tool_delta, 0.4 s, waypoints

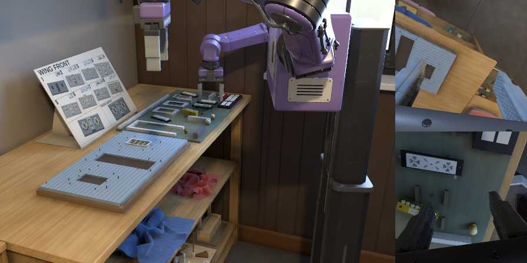R 49 524 1684, -1 100 0, 100 1 -3, 74. L -89 204 937, 0 100 0, -8 0 -100, 94. Base. Camera 600, 0 37 93, 100 1 0

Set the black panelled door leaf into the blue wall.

R623582500500501540500 L500500500 B500500500
